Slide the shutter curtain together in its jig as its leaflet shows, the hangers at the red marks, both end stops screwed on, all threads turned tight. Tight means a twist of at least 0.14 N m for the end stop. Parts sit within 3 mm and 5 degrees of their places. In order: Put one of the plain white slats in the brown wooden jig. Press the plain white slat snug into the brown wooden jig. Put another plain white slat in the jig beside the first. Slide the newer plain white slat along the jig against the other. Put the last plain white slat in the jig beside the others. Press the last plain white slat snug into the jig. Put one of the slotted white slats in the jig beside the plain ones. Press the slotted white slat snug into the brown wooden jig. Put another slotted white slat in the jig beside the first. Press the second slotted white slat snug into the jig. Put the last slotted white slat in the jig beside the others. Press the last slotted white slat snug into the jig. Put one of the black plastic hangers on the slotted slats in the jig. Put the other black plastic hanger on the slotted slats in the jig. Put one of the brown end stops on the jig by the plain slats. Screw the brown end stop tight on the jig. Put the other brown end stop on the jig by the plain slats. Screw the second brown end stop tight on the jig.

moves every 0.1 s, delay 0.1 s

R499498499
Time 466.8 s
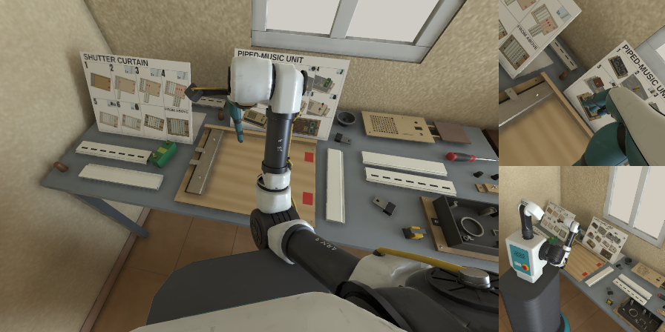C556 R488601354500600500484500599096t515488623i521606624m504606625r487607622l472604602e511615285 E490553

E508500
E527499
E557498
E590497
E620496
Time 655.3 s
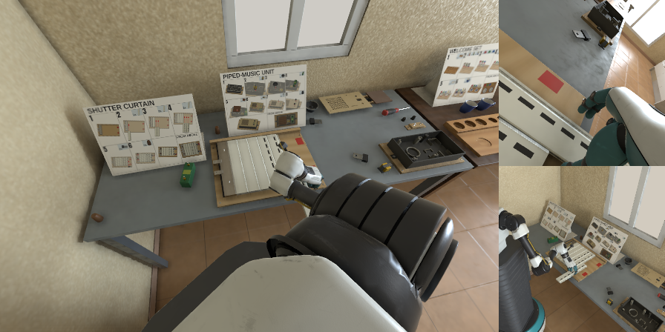C554 R553678353503600502596497528072t515503625i524590625m507591626r490541565l479539559e573617280 E458554

R513494456514475492500
R513495456514475490500
R512495457514475489500
R512496458513476488500
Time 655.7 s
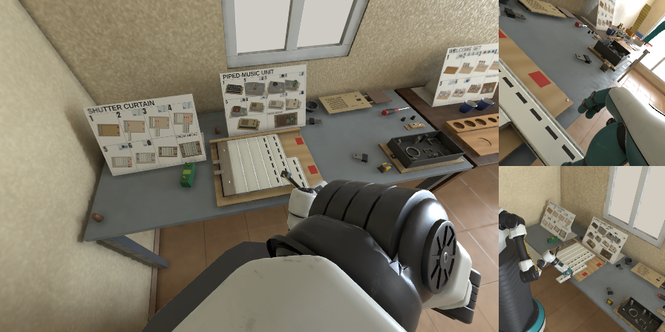C554 R558675338509597523580479556072t515503625i524590625m507590626r490540566l479539560e584608256 E458554

R511498462511478488500
R508502470509483490500
R504511482505490494500
R501517495502495498500
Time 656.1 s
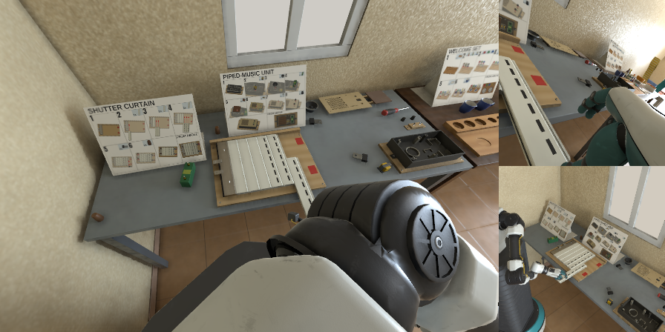C554 R563674324515589542556457571072t515503625i524590625m507590626r490540566l479539560e588598238 E458554

R497513508
R495505517
R494500524
R494499529
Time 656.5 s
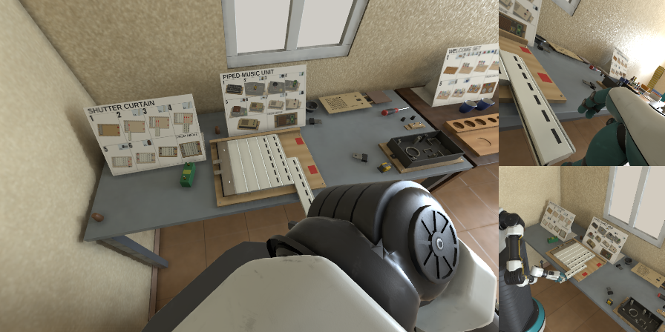C554 R563679325515588544551455573072t515503625i524590625m507590626r490540566l479539560e586601239 E458554

R492499535
R490499540
R489498543
R489498544
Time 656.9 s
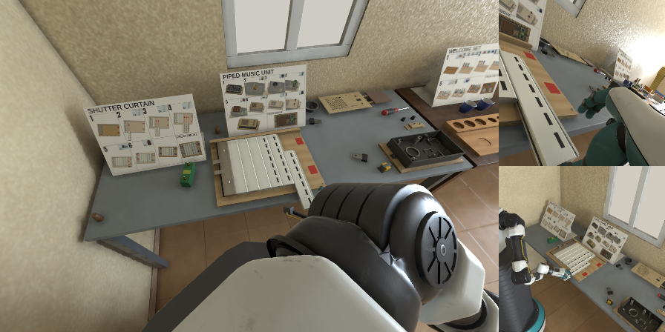C554 R560680339515589544552455573072t515503625i524590625m507590626r490540566l479539560e585606249 E458554

R489498543
R489499542
R490498537
R492498530
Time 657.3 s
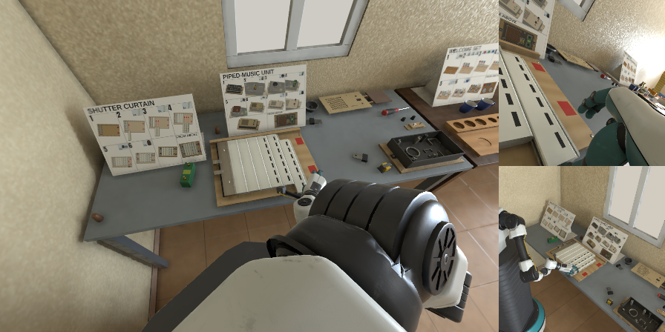C554 R556680359515589544552455573072t515503625i524590625m507590626r490540566l479539560e579613264 E458554

R494498520
R495499513
R496499506
hold
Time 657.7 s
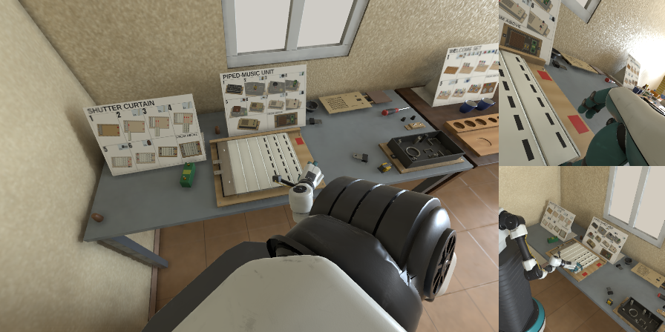C554 R554680366515589544552455573073t515502624i524590625m507590626r490540566l479539560e577615268 E458554

Rt502502500
Rt503502500
R498498500
R499495496t503503501
R500490492t504503501
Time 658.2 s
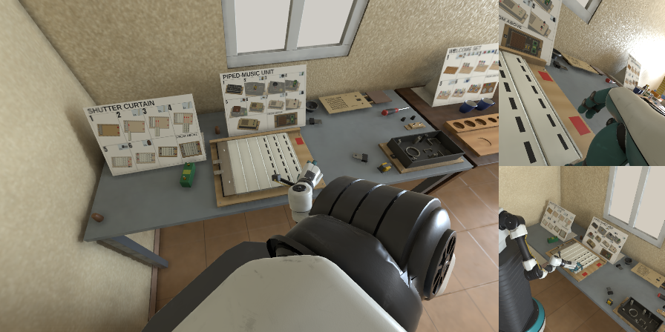C554 R554679367515589544552455573073t513502624i524590625m507590626r490540566l479539560e577616268 E458554

R501481491
R501474492t500500499
R500475495t499499500
R499482498
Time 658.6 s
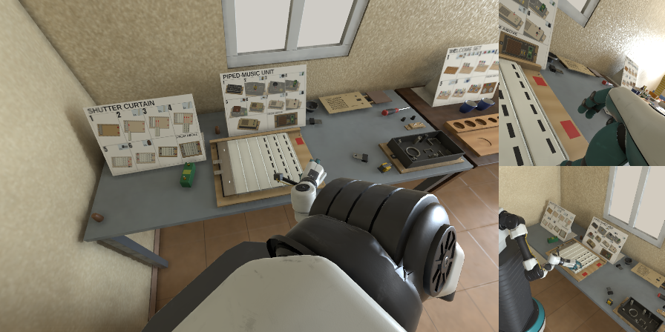C554 R555672363514588544552455573071t516504624i524590625m507590626r490540566l479539560e582611267 E458554

R498490500t499499500
hold
hold
hold
Ri500501500m500499499
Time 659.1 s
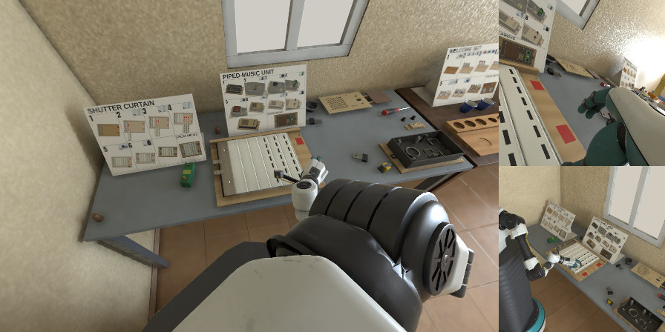C554 R555668363515589544552455573072t515503624i524590625m507590626r490540566l479539560e585608269 E458554

Rt500496500i498505500m499487497
Rt500491500i495510500m498466482
Rt500487499i494513499m499460463
Rt500489498i494509498m501471455
Rt500494499
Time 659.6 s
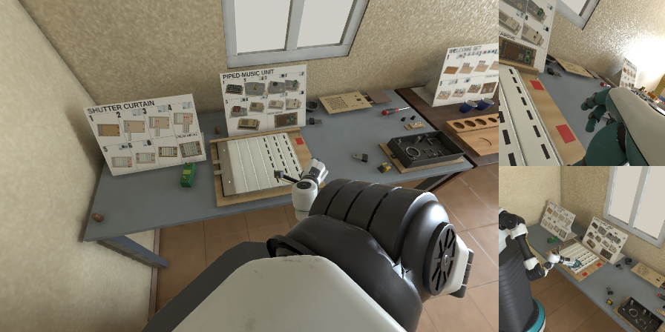C554 R555668363515589544552455573070t515492624i518603625m505550596r490540566l479539560e585608269 E458554

hold
hold
hold
hold
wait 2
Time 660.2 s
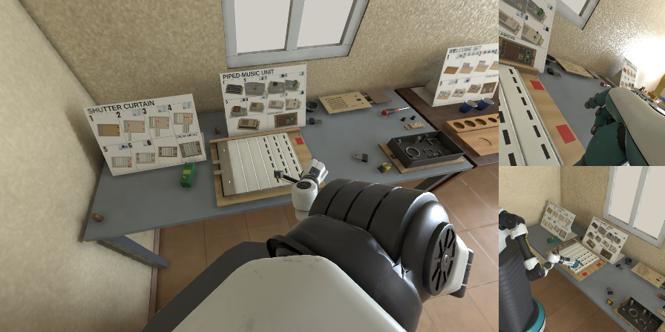C554 R555668363515589544552455573071t515488623i515605624m506544575r490540566l479539560e585608269 E458554

hold
R503496509500499499500t500504501i500496501
R507495520500497498500t500516502i500483502
R512495533500495498500t500515501i500483501
R515496540499494497500t500512500i500487500
R513496535499495497500t500509500i500496500
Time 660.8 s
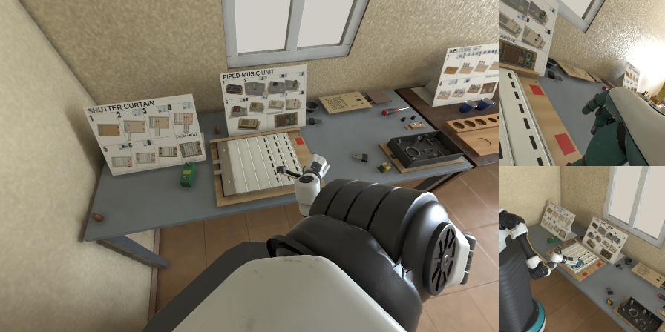C554 R559667373514588545547454575048t515503625i515588625m506544575r490540566l479539560e588602279 E458554

R509497525500496498500t500505500i500497500
R509498524500496499500i500496500
R511499530500495498500t500509500i500488500m500500497r500500498l500500498
R511501531500495498500t500502500i500496500m500500499r500500501l500500499
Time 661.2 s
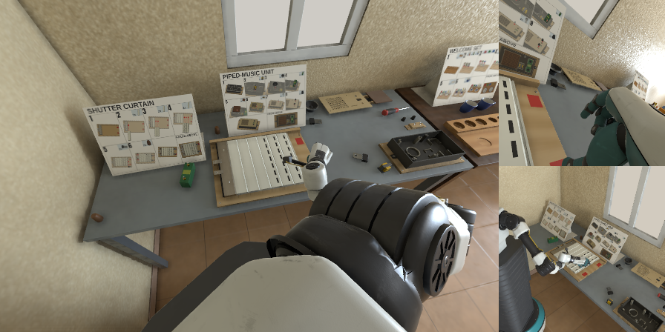C554 R563667385514588545541454579039t515509625i515583625m506544574r490540566l479539560e589599287 E458554

R509502525500496498500t500499500i500503500m500500501r500500501l500500501
R505500514l500500501
Rm500500501
R499498499500500500500
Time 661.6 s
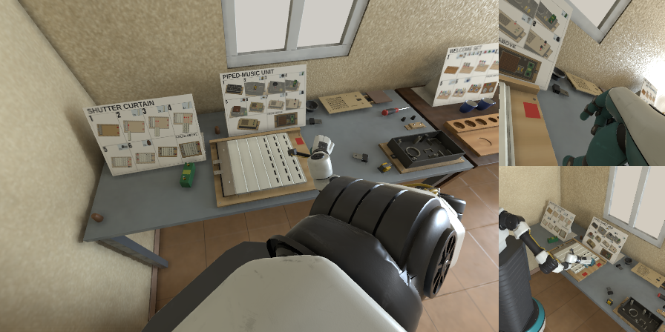C554 R567668393514588545536453581037t515511625i515582625m506544574r490540566l479539560e587600289 E458554

hold
hold
B499498501
B498495503
